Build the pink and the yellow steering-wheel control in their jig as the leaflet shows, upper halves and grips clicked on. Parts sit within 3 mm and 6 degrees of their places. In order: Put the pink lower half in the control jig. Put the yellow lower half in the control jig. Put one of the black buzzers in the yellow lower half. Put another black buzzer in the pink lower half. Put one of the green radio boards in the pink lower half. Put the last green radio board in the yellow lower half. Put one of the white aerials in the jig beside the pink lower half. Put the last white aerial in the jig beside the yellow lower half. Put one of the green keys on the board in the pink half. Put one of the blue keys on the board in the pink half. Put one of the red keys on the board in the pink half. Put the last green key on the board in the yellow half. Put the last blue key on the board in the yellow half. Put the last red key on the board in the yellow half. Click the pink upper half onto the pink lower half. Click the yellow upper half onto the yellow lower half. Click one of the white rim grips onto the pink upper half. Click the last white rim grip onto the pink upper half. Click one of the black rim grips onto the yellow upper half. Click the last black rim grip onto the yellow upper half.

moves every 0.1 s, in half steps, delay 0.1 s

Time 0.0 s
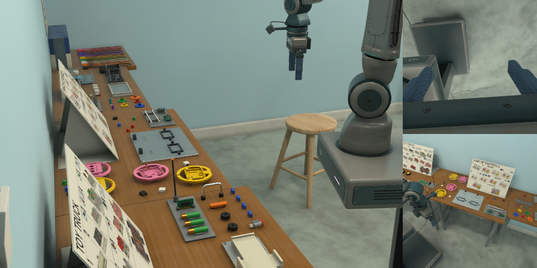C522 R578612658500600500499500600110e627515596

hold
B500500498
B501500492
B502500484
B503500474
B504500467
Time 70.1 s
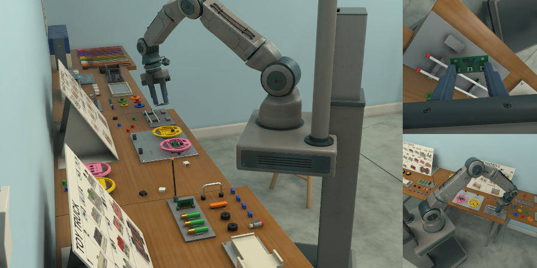C522 R458656726518597487588478459040e495550679

R511498444503428505500
R510500442503428507500
R511500444502430508500
R509500440499430507500
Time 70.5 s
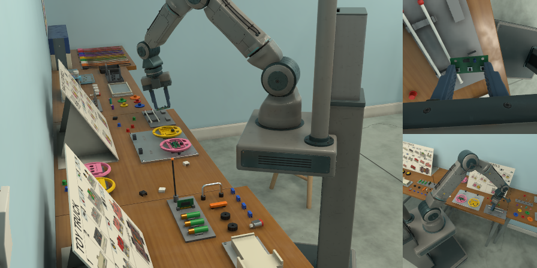C522 R460656715518598498598483509040e501542671

R509500440498428505500
R509498440499428507500
R509498440496428506500
R509500440494430507500
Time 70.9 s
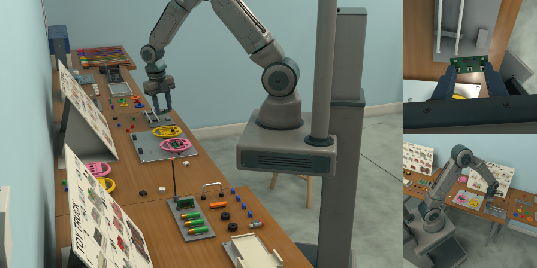C522 R462656702511599506581487557040e507535666

R509500440494430505500
R511498439494428505500
R510500438494428505500
R510500438493428503500
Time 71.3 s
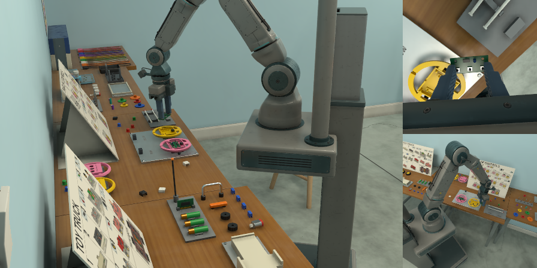C522 R464656689504600506542493591040e514530665

R509500438494430501500
R510500442494434501500
R510506451494446501500
R506512466496460500500
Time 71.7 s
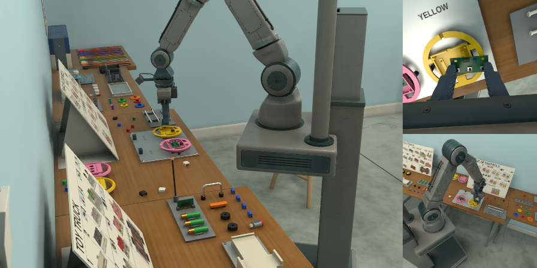C522 R466656676501600502492498600040e518528665

R504518480497478499500
R501518493498492501500
hold
R500504500
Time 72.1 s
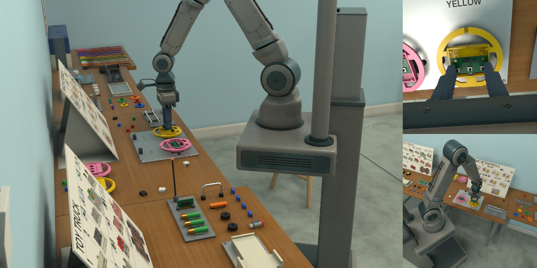C522 R467659672500600500473500596040e517529666

R500502500500500500500
hold
hold
R500504500
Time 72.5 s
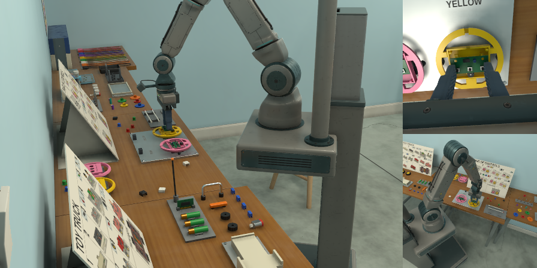C522 R467660672500600500473500596040e516529666

R502508499
R502512499
R500512500
R500510500
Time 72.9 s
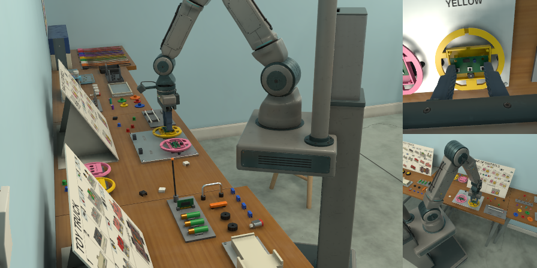C522 R467661671500600500473500596040e515530666

R500510500
R500508500
hold
hold
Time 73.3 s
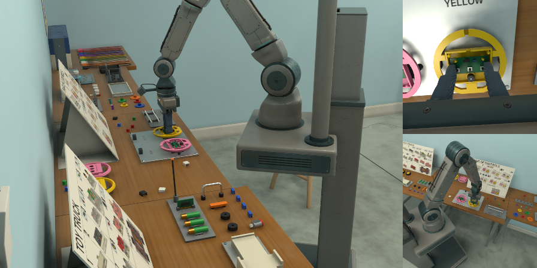C522 R467663671500600500473500596040e514531667

R500502500500500500510
R500502500500500500507
hold
hold
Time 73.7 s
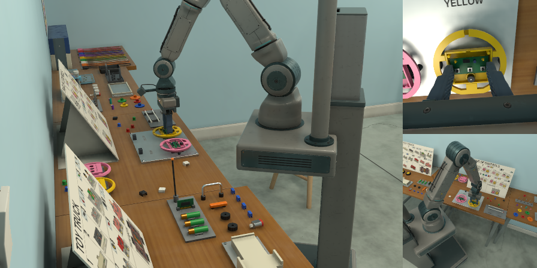C522 R467664671500600500473500596047e513531667

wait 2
R500490500
R500480500
R499470503500504500500
R495466509500508500469
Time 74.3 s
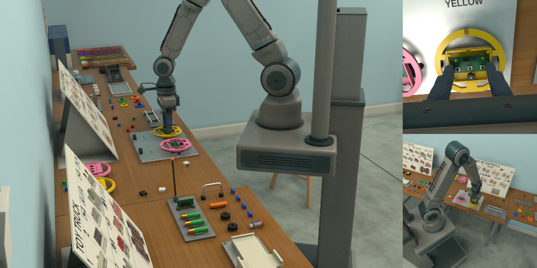C522 R467662671500600500473500596047e515530666

R488474521500522500500
R481486535500538500500
R474496552500554500500
R468500564500566500500
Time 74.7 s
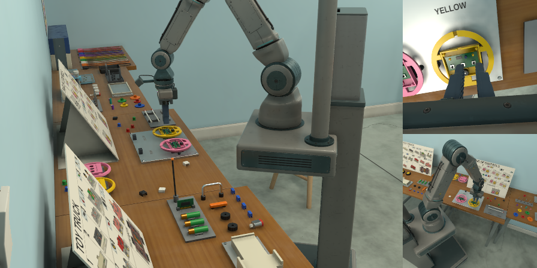C522 R465657676500600500488500599016e517528666

R466502569500572500500
R464500570500574500500
R464500570500574500500
R464500570500574500500
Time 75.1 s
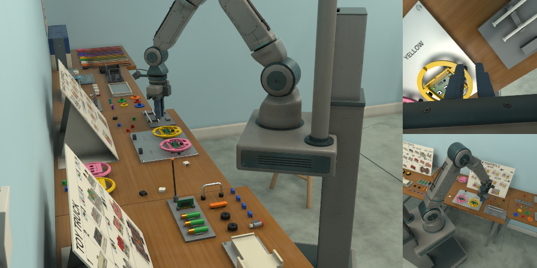C522 R458656689500600500538500593016e512532669

R464500570500574500500
R466502569500572500500
R466512565500568500500
R470522558500560500500
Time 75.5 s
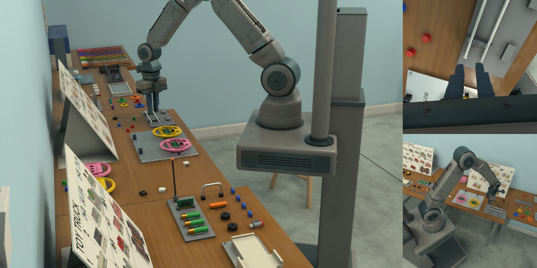C522 R451656704500600500580500560016e506538671

R478524543500544500500
R489520527500528500500
R494512511
R499504503503504501500
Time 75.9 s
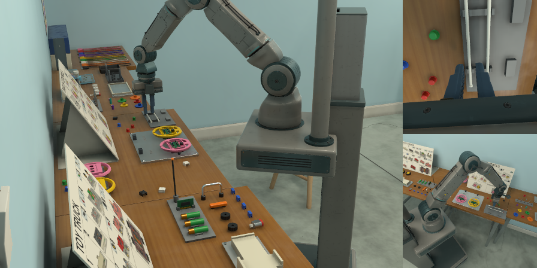C522 R446661713500600499595500530016e499544674

hold
R500498500500500500500
hold
hold
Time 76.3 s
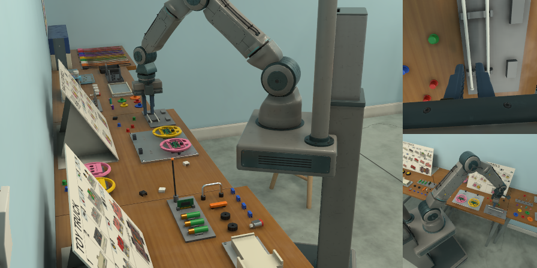C522 R446661714500600500596500528016e499545674

R502510499
R502520499
R500526500
R500524500
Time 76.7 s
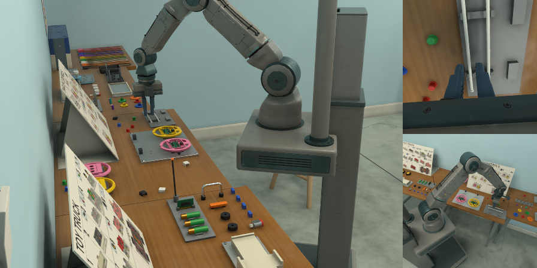C522 R446663714500600500596500528016e498546675

R500516500
hold
hold
R500500500500500500484
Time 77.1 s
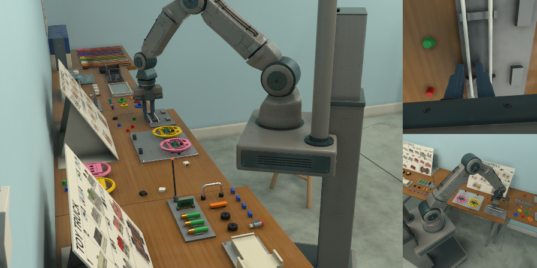C522 R446667714500600500596500528016e496548676

hold
hold
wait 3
R500490500
R501478497
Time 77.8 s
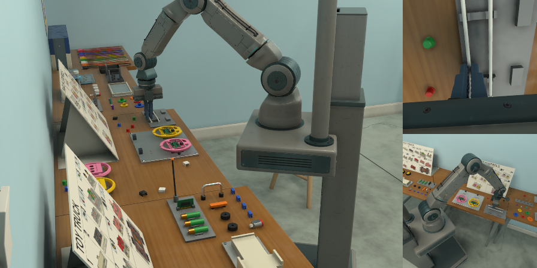C522 R446667714500600500596500528003e496548676

R502462490500496500500
R505454478500488500500
R508464452500472500500
R513480423500456500500
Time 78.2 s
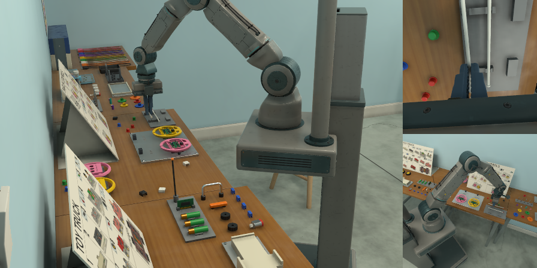C522 R446660712500600500595500532003e500543673

R516492402500444500500
R517496390500438500500
R519498385500434500500
R521500384500434500500
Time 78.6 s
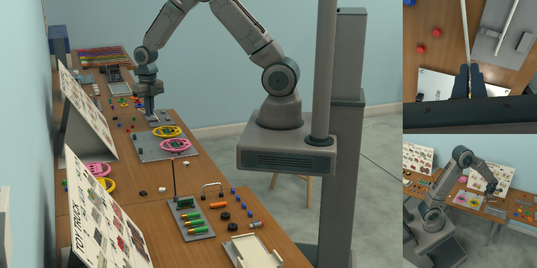C522 R449657693500600500577500564003e505537666

R521500384500434500500
R519500385500434500500
R518500383499434498500
R521500384499436498500
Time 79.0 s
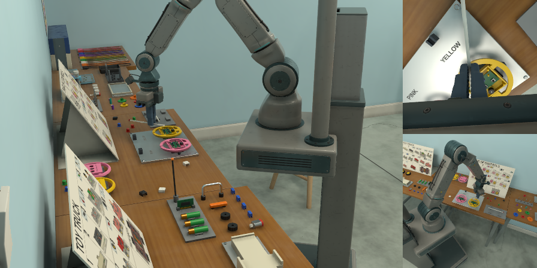C522 R453657669500600500538500593003e509532658

R521500384500436500500
R519500390498438501500
R517508408498448501500
R512514432500460500500
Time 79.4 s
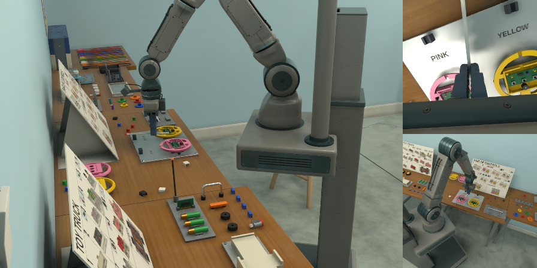C522 R457657645500600500492500600003e511530651

R507520459500476500500
R502520481
R501512497
R501504502
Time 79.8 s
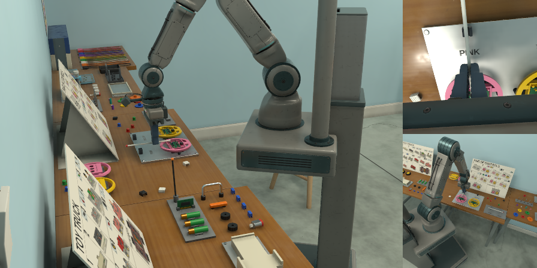C522 R458661635500600500472500596003e509532647

R501500502500500500500
hold
hold
R498504501
R499510503
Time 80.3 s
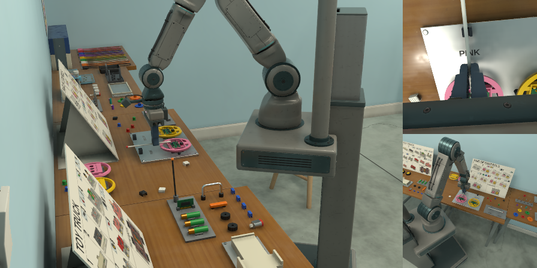C522 R458662635500600500472500596003e508532647

R499512503
R501512502
R500510500
R500512500
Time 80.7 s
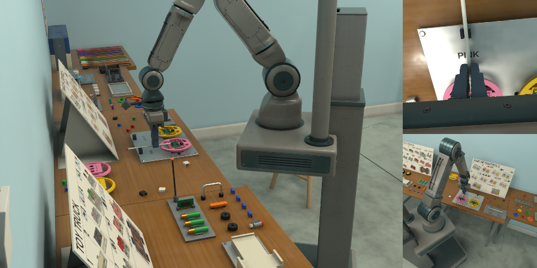C522 R458664635500600500473500596003e507533647

R500508500
R500504500
hold
hold
R500500500500500500510
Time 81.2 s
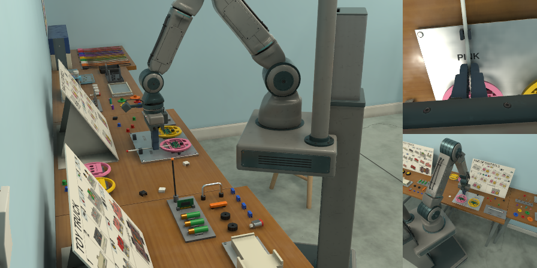C522 R458666635500600500472500596003e506534647

R500500500500500500509
hold
hold
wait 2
R500490500
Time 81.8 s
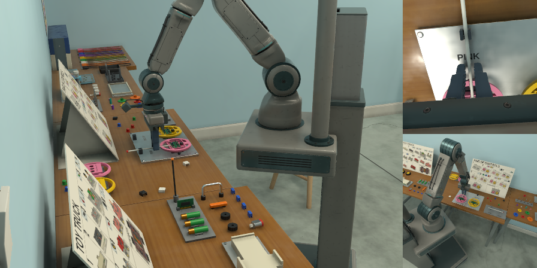C522 R458666635500600500472500596012e506534647

R500478500
R501464502
R501456506500504500504
R499466527500514500500
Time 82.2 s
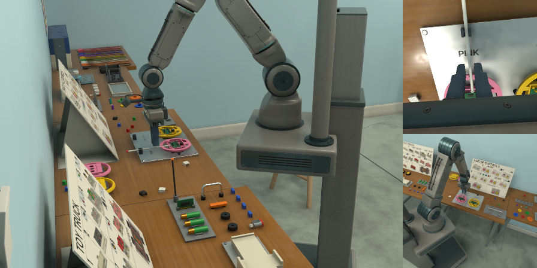C522 R458660635500600500473500596013e508532648

R495480551500528500500
R493494579499544498500
R491498599500556500500
R491500613500562500500
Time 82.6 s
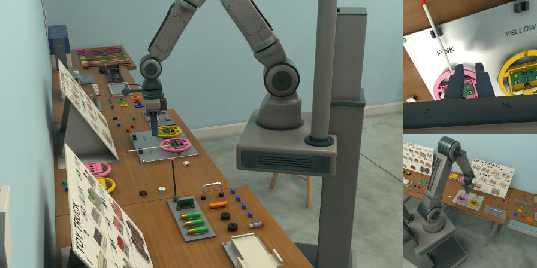C522 R457656648500600500497500600016e512529651

R491500617500564500500
R491500617500564500500
R493500616500564500500
R491500617500564500500
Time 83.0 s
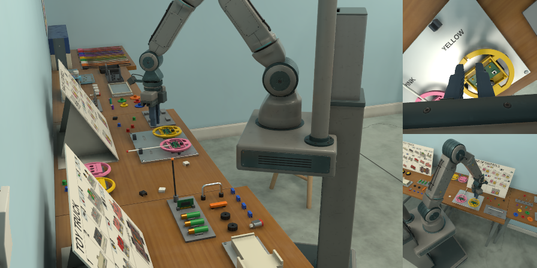C522 R456656672500600500542500591016e511531659

R491500617500564500500e487518544
R491500617502564499500
R492502614502564499500
R491512608500560500500
